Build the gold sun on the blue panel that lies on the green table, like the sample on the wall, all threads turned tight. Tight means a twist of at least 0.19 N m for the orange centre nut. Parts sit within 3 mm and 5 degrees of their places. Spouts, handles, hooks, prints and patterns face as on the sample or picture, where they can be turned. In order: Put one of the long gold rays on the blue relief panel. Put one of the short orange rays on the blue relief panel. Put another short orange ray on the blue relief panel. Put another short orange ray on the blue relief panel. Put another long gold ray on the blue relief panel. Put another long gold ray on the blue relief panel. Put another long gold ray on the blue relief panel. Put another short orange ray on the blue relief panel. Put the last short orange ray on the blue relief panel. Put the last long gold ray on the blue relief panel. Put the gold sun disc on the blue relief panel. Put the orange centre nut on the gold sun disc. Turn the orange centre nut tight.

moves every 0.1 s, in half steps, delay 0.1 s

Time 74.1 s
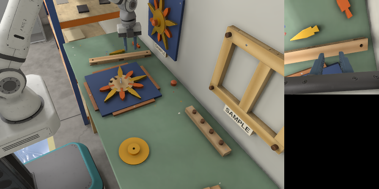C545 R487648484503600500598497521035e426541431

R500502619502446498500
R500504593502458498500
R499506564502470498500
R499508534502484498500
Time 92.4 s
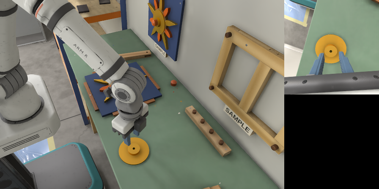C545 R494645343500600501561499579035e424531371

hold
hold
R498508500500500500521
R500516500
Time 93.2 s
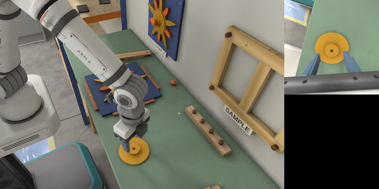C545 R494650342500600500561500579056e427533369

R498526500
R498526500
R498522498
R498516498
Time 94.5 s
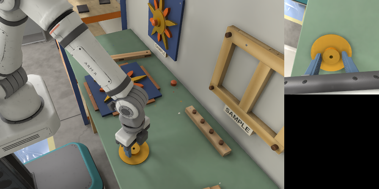C545 R495658342500600500562500579044e432536367

R498500498500500500490
R498500500500500500490
R498492500500500500490
R498482500
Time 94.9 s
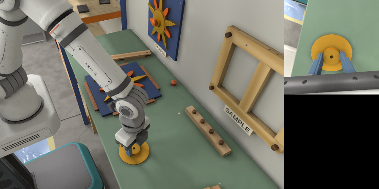C545 R495658342500600500562500579039e432536367

R498464502
R497442508
R493436525500498500500
R487448551500496500500
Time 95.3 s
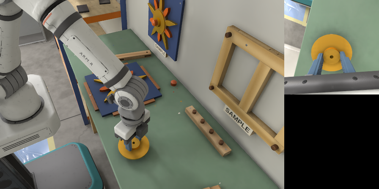C545 R495649343500600500561500579039e428533369

R483468582500494500500
R477484610500492500500
R473494627502492500500
R470498633502490500500
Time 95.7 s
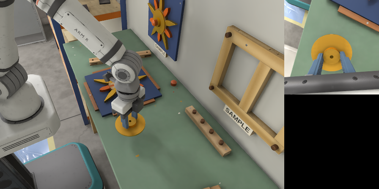C545 R491643363500600499557501582039e420528378

R472500635502490500500
R472500635502490500500
R472500635502490500500
R470498635502490500500
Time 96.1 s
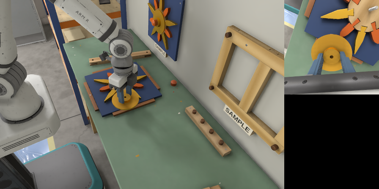C545 R485643392500600500551501586039e414525388

R471498627502492500500
R475500614502492500500
R482500588502494500500
R488500559500496500500
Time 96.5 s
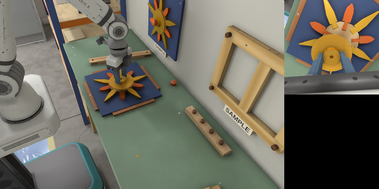C545 R479643417500600500546500589039e411524397

R494500531
R496500512
R500500502
hold
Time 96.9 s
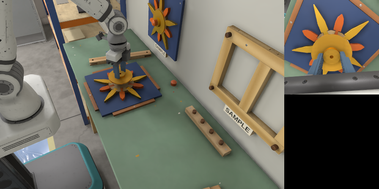C545 R478643423500600500545501589039e411525400

hold
R496504499
R496508499
R498510500
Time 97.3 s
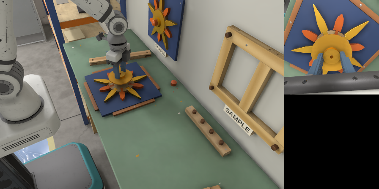C545 R478644423499600500545501589039e411525400

R498510498
R496506497
R496502499
R498500500
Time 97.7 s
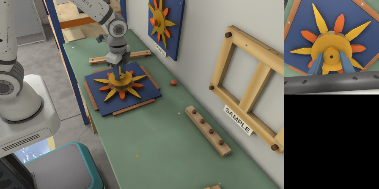C545 R478646423500600500545500589039e412525400

R498502498
R500502498
R500502500
R500504500
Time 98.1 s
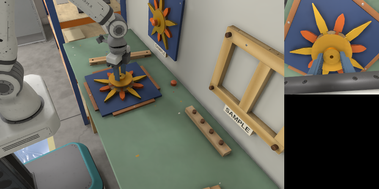C545 R478646423500600500545501589039e413525400

R498508500
R496514499
R496516499
R498518498
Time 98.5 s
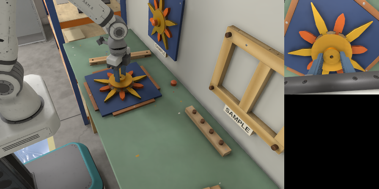C545 R478649423500600500545501589039e414526401

R498518498
R498514500
R498512500
hold
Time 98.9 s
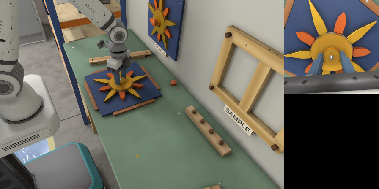C545 R478652423499600500545501589039e417527402

hold
R498504500500500500500
hold
R498504498500500500517
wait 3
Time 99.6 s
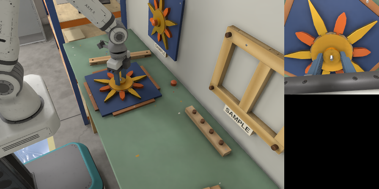C545 R478653423500600500545500589046e417527402

R498498500
hold
R498496500
R498486500
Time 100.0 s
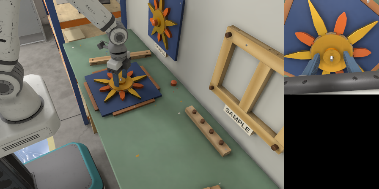C545 R478653423500600500545500589056e417527402

R498476500
R500462498
R502456498500504500500
R512466500502514500500
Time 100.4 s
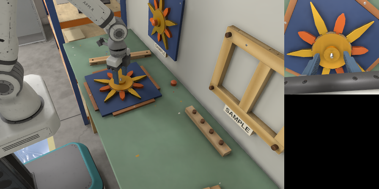C545 R478648423500600500545500589056e414526401

R524484501502528502500
R544496502502548502500
R558500502502564502500
R566500503504572503500
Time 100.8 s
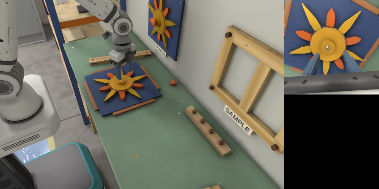C545 R483644424499600501563500578056e415526400

R568500503506576503500
R570500503506578503500
R568500503506578501500
R570502503506578501500
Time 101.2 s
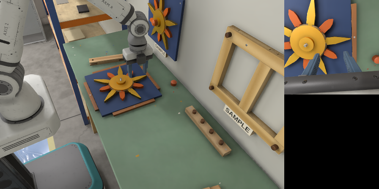C545 R498644425498600506594500533056e426531401

R570500505506578499500
R570500505506578499500
R568500503506578497500
R568500503505578497500
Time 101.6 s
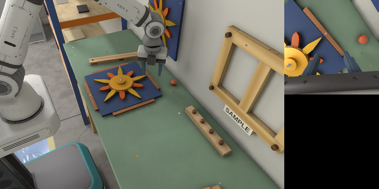C545 R514644426502599510597500476056e435537402

R568500503505578497500
R566502505505576495500
R562508502503570494500
R546518502503554494500
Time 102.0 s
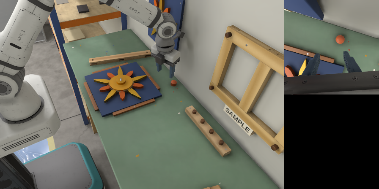C545 R528644427510599510569500427056e442542402

R532528502503538496500
R516526500500520498500
R504518501
R498508500
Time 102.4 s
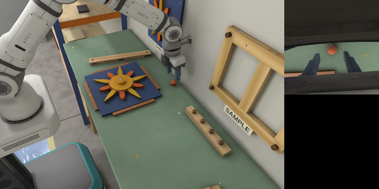C545 R536649427515599508544500410056e447547404

hold
hold
hold
R500506500500506498486
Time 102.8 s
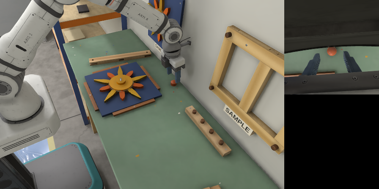C545 R536650427515599507544500410056e448547404

R500514500500514498500
R502520500500520500500
R504520501500524500500
R504520501500520500500
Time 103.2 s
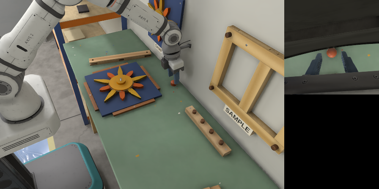C545 R537654428516598506534500406043e449548405

R502520500500514500500
R500518498500508500500
R498516498
R498510500
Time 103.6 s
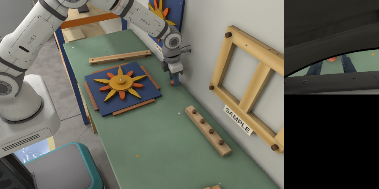C545 R538658428517599504525500403042e451551406

R498506500
hold
hold
hold
R498500500500500500493
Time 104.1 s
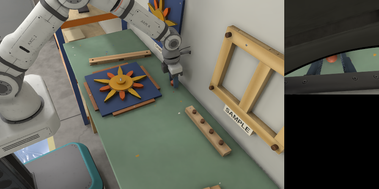C545 R538659428517598504525500403042e451551406

hold
R498500500500500500493
R498498498500500500493
R498498498500500500493
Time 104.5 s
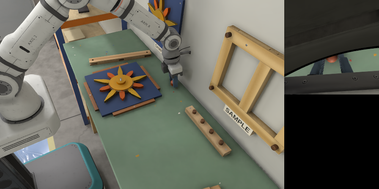C545 R538659428517599504525500403029e451551406

R498498498502500500493
hold
hold
R500494500500500500493
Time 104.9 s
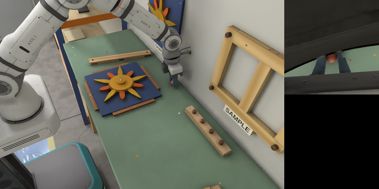C545 R538659428516599505525500403026e451551406

R500482500500500500504
R496462499
R490442499
R474438497
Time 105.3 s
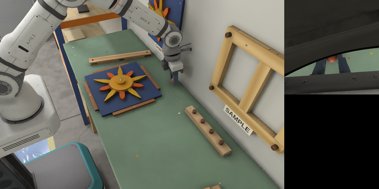C545 R537654428516599505525500403026e450550406

R454450496
R428468494
R402484493
R384494492
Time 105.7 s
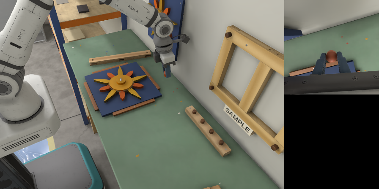C545 R526645427517598505525500403026e440541404

R374498491
R372500491
R374498491
R384498492
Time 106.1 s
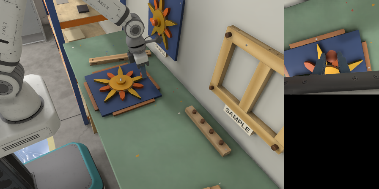C545 R500645425517598505525500403026e422530401

R398500492
R422500493
R450498495
R474498497500500500500
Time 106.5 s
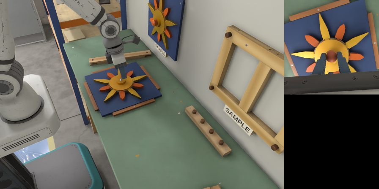C545 R480645424517598505525500403026e407523398

R490500499
hold
R498500500
hold
R498502498
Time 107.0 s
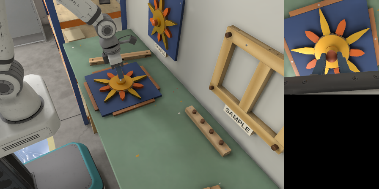C545 R478645424517598505525500403026e405523398

R500506498
R500510498
R498510500
R498508500
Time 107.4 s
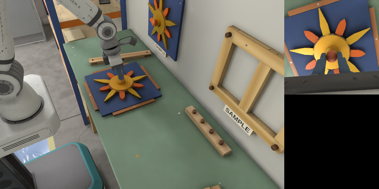C545 R478646423517598505525500403026e406523398

R500504500
R500502500
R498502500
hold
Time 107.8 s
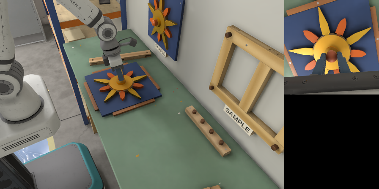C545 R478647423517599504525500403026e407523398

R498502498
R498502498
R498506498
R500506500
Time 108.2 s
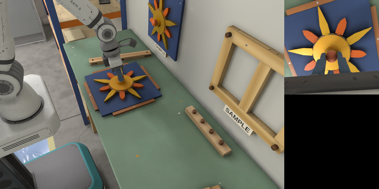C545 R478648423517598505525500403026e407523398

R500502500
hold
hold
R500502500
R500506500500504500500
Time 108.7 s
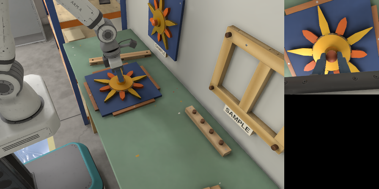C545 R478649423517599504525500403026e408524399

R500508500500518500500
R500508500500534500500
R500508500500554500500
R500508500500570500500
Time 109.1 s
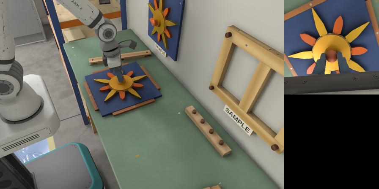C545 R478649423517599501508500400026e408524399

R500508500500576500500
R500508500500578500500
R500508500500578500500
R500508500500578500500
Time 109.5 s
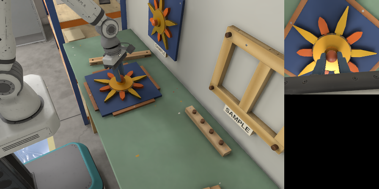C545 R478649423515599492454500411026e409524401

R500508500500578500500
R500508500500578500500
R500508500498578500500
R500508498498578500500
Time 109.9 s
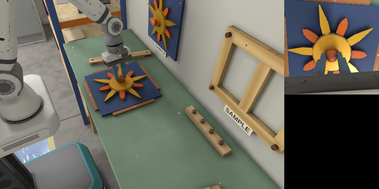C545 R478649423508599485413500450026e412526404

R500508498500578500500
R500508498500578498500
R500508498500578498500
R500508498500578498500
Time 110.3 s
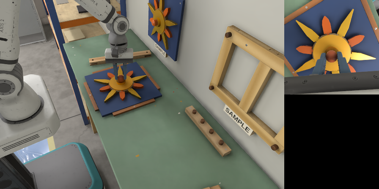C545 R478649423499598482400500504026e416527405

R500508498500578498500
R500508498500576500500
R500508498498564500500
R500508498498548498500
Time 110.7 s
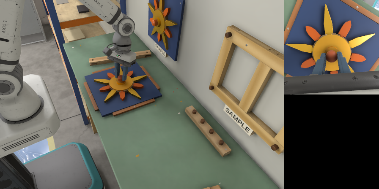C545 R478649423489598486417499556026e420529405

R500508498500528498500
hold
hold
R500508498500500500510
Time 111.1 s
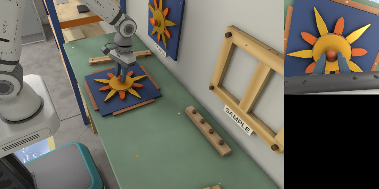C545 R478649423487598488428499569026e421529405

R500508498500500500509
hold
hold
R496500499500496498500
R496498499500476498500
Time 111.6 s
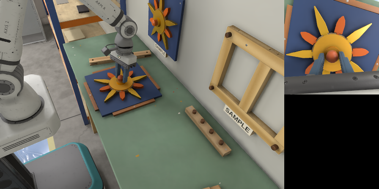C545 R478650423487598488428499569035e422530405

R498498500502450498500
R500498498504422499500
R498498498506402499500
R498498500510394499500
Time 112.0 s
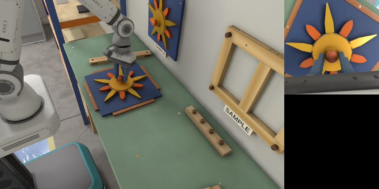C545 R478650423493599486409500541035e419529405

R498498500512392500500
R500498498514392502500
R498500500513392506500
R498500500511392508500
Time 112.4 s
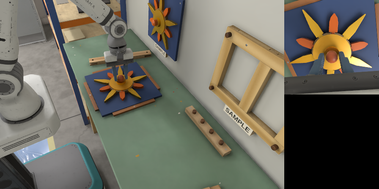C545 R478650423503600492407500464035e415526403

R498498500507392507500
R498498498503392505500
R498500500501390504500
R498500500502390502500
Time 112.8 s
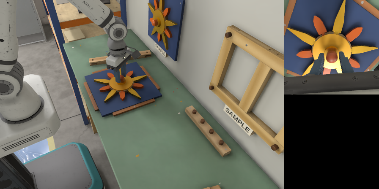C545 R478649423501600499460500408035e414526401

R498498500502392500500
R498498498500392500500
R498498498500392500500
R500500500500392500500
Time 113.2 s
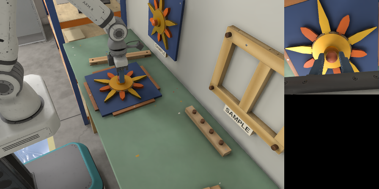C545 R478649423500600500538500408035e415526401

R498498500500392500500
R498498500500390500500
R498498500500390500500
R498500498500392500500
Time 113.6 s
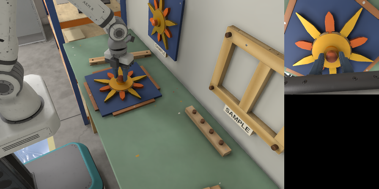C545 R478649423500600500593500463035e415526401

R498498498500392500500
R498498500502392500500
R500498500502392500500
R500500498500392500500
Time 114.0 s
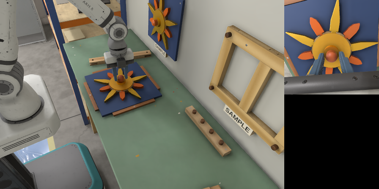C545 R478649423500600500591500541035e414526401

R498500498500394500500
R498498500500412500500
R498498500500434500500
R498500500500462500500
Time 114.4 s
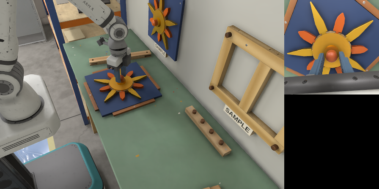C545 R478649423500600500540500592035e415526401

hold
hold
hold
R498498498500500500493
hold
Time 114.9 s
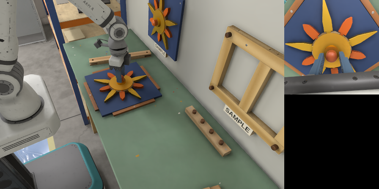C545 R478649423500600500524500597035e415526401

hold
R498500500500500500493
hold
R498500500500500500493
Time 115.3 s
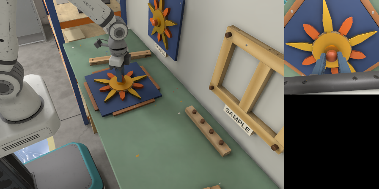C545 R478649423500600500524500597027e414526401

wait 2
R498500500500514500500
R498500500500538500500
R498500500500566498500
R498500500500592498500
